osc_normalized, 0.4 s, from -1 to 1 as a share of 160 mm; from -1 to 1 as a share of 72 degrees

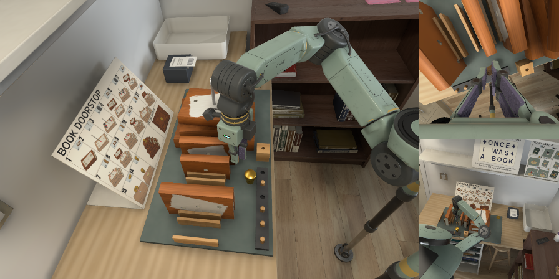R 607 146 1008, 0 0 -100, -5 -100 0, 9. Base. Camera 424 522 1570, 37 -53 -76, -88 -47 -10

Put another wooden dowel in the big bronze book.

[0.509, -0.220, 0.139, 0.001, 0.002, -0.180, 1.00, 0.000, 0.000, 0.000]
